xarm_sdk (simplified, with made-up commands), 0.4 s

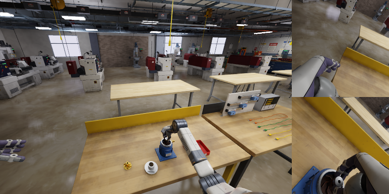R 566 -554 1016, -1 -1 -100, 97 -24 -1, 17, tips 16 30 124, 24 61 125, 6 62 126, -10 41 57, -21 41 52. L 612 144 1314, 9 -81 -58, -97 -20 14, 96, tips 15 12 123, 21 -106 124, 4 -106 125, -13 -107 122, -28 -104 102. Base. Camera 125 -53 1644, 75 -53 -40, -57 -82 0
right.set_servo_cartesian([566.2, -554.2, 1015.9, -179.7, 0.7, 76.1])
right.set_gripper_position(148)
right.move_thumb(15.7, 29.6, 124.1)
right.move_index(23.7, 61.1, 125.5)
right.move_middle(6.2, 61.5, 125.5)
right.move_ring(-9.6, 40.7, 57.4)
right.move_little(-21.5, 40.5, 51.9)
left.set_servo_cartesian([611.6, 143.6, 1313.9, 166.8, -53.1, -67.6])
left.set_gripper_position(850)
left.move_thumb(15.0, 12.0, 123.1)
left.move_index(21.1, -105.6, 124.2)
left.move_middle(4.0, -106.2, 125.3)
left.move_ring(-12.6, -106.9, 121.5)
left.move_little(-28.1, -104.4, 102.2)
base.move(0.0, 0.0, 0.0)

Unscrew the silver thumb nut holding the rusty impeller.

right.set_servo_cartesian([565.8, -556.1, 1015.8, -179.7, 0.0, 126.4])
right.set_gripper_position(18)
right.move_thumb(15.9, 46.3, 119.2)
right.move_index(22.1, 52.2, 122.6)
right.move_middle(6.0, 53.4, 122.5)
right.move_ring(-10.1, 42.8, 55.8)
right.move_little(-21.5, 41.6, 50.7)
left.set_servo_cartesian([612.0, 143.7, 1313.7, 166.8, -53.1, -67.6])
